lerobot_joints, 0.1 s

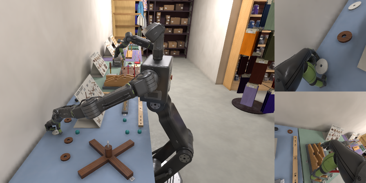R joints 129 81 -103 111 -106 89 -128, 441 -437 373, 1 1 -100, 90 -43 0, 96, tips 15 -12 123, 21 106 124, 4 106 125, -13 107 122, -28 104 102. L joints 67 36 -90 54 79 -31 7, 648 278 6, 0 0 -100, -97 26 0, 40, tips 15 -9 115, 15 -84 116, 6 -44 74, -10 -40 66, -22 -39 59. Torso joints 461. Base. Camera -132 1087 772, 23 -88 -42, -97 -26 1
{"right_j1.pos": 129.1, "right_j2.pos": 81.4, "right_j3.pos": -103.4, "right_j4.pos": 110.7, "right_j5.pos": -105.5, "right_j6.pos": 88.8, "right_j7.pos": -128.3, "right_grip.pos": 100, "right_thumb_x.pos": 15.0, "right_thumb_y.pos": -12.1, "right_thumb_z.pos": 123.1, "right_index_x.pos": 21.1, "right_index_y.pos": 105.7, "right_index_z.pos": 124.2, "right_middle_x.pos": 4.0, "right_middle_y.pos": 106.3, "right_middle_z.pos": 125.3, "right_ring_x.pos": -12.5, "right_ring_y.pos": 106.7, "right_ring_z.pos": 121.6, "right_little_x.pos": -28.1, "right_little_y.pos": 104.4, "right_little_z.pos": 102.2, "left_j1.pos": 67.2, "left_j2.pos": 36.1, "left_j3.pos": -90.4, "left_j4.pos": 53.6, "left_j5.pos": 78.8, "left_j6.pos": -31.0, "left_j7.pos": 6.8, "left_grip.pos": 42, "left_thumb_x.pos": 15.3, "left_thumb_y.pos": -8.7, "left_thumb_z.pos": 115.3, "left_index_x.pos": 15.4, "left_index_y.pos": -83.8, "left_index_z.pos": 116.1, "left_middle_x.pos": 6.0, "left_middle_y.pos": -43.8, "left_middle_z.pos": 74.4, "left_ring_x.pos": -9.9, "left_ring_y.pos": -39.8, "left_ring_z.pos": 65.8, "left_little_x.pos": -21.5, "left_little_y.pos": -39.3, "left_little_z.pos": 59.4, "t1.pos": 460.8, "forward.pos": 0.0, "left.pos": 0.0, "turn_left.pos": 0.0}

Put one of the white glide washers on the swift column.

{"right_j1.pos": 129.0, "right_j2.pos": 81.2, "right_j3.pos": -103.5, "right_j4.pos": 110.5, "right_j5.pos": -105.5, "right_j6.pos": 88.7, "right_j7.pos": -128.2, "right_grip.pos": 100, "right_thumb_x.pos": 14.9, "right_thumb_y.pos": -12.0, "right_thumb_z.pos": 123.1, "right_index_x.pos": 21.1, "right_index_y.pos": 105.6, "right_index_z.pos": 124.3, "right_middle_x.pos": 3.9, "right_middle_y.pos": 106.3, "right_middle_z.pos": 125.3, "right_ring_x.pos": -12.6, "right_ring_y.pos": 106.7, "right_ring_z.pos": 121.6, "right_little_x.pos": -28.2, "right_little_y.pos": 104.3, "right_little_z.pos": 102.2, "left_j1.pos": 66.4, "left_j2.pos": 35.2, "left_j3.pos": -90.1, "left_j4.pos": 51.9, "left_j5.pos": 79.5, "left_j6.pos": -30.5, "left_j7.pos": 5.6, "left_grip.pos": 42, "left_thumb_x.pos": 15.3, "left_thumb_y.pos": -9.7, "left_thumb_z.pos": 115.3, "left_index_x.pos": 15.4, "left_index_y.pos": -84.0, "left_index_z.pos": 116.1, "left_middle_x.pos": 6.0, "left_middle_y.pos": -44.0, "left_middle_z.pos": 74.4, "left_ring_x.pos": -10.0, "left_ring_y.pos": -39.8, "left_ring_z.pos": 66.5, "left_little_x.pos": -21.0, "left_little_y.pos": -39.5, "left_little_z.pos": 59.2, "t1.pos": 460.7, "forward.pos": 0.0, "left.pos": 0.0, "turn_left.pos": 0.0}
